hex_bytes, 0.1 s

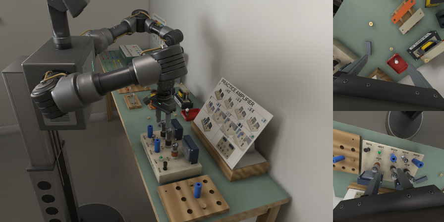R 6 637 969, 1 100 0, -71 0 70, 46. L 62 648 1392, 0 100 0, 60 0 80, 110. Base. Camera 871, 2 51 86, 100 -3 0

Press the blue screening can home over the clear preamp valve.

8446E18007FC7F87B093F800800800800800800000800800800
